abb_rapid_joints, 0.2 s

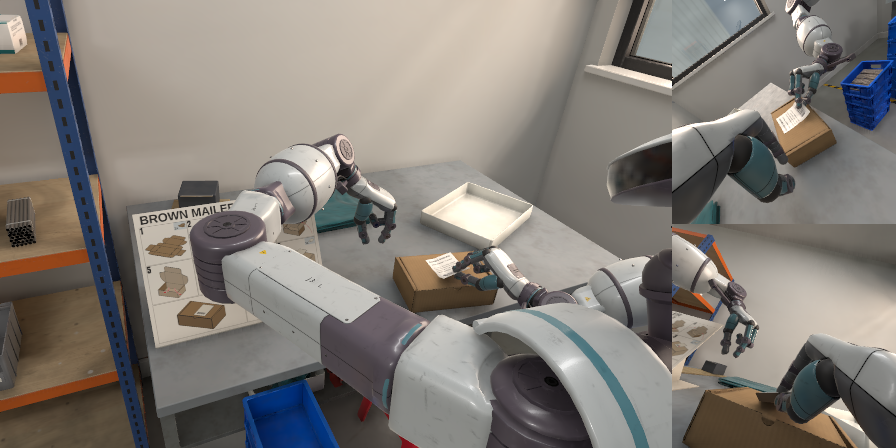R joints 105 60 -115 126 -51 -59 136, 690 -125 106, 73 43 -53, 58 1 81, 0, tips 22 45 152, 26 61 154, 9 56 78. L joints 114 35 -85 78 117 -70 -58, 804 73 161, -1 -1 -100, 8 100 -1, 9, tips 21 -37 154, 23 -79 155, 9 -54 93. Torso joints 420. Base. Camera -144 512 800, 81 -29 -51, -30 -95 6
T_ROB_R: MoveAbsJ [104.5,60.4,-114.8,126.2,-50.8,-59.2,135.8], vmax, fine, tool0;
T_ROB_R: g_MoveTo 0.0;
T_ROB_R: Set_thumb [21.7,45.2,152.1];
T_ROB_R: Set_index [25.6,61.1,153.5];
T_ROB_R: Set_middle [8.7,55.9,78.5];
T_ROB_L: MoveAbsJ [114.2,35.3,-85.1,77.8,117.4,-69.6,-57.7], vmax, fine, tool0;
T_ROB_L: g_MoveTo 9.1;
T_ROB_L: Set_thumb [21.5,-37.2,153.5];
T_ROB_L: Set_index [23.5,-79.0,155.1];
T_ROB_L: Set_middle [8.6,-54.5,93.0];
Set_torso [419.8];
Set_base [0.0,0.0,0.0];

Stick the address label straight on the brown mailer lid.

T_ROB_R: MoveAbsJ [104.5,60.2,-114.7,126.1,-50.4,-59.6,135.6], vmax, fine, tool0;
T_ROB_R: Set_thumb [22.7,53.1,149.8];
T_ROB_R: Set_index [26.7,54.6,151.0];
T_ROB_R: Set_middle [8.7,56.4,78.9];
T_ROB_L: MoveAbsJ [114.6,33.5,-86.2,77.9,117.2,-68.0,-56.2], vmax, fine, tool0;
T_ROB_L: g_MoveTo 8.9;
T_ROB_L: Set_thumb [21.9,-37.3,153.4];
T_ROB_L: Set_index [23.4,-79.3,155.1];
T_ROB_L: Set_middle [8.6,-54.5,93.1];
Set_base [0.1,-0.1,0.0];
